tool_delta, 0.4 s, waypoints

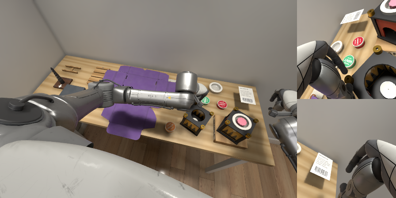R 536 518 315, 17 95 26, 38 -31 87, 14, tips 16 29 122, 18 72 124, 7 47 80, -11 43 71. L 240 600 380, 0 100 -1, -84 -1 -55, 12, tips 16 -31 122, 18 -70 124, 7 -47 80, -11 -44 71. Base. Head 24 56. Camera 1511, 0 83 56, 100 0 0

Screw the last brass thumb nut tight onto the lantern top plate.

R500500500500500500499t500500500i500500500m500500500r500500500 L501500504501499458501t500500500m500500499r500500500 B500500500 E499500
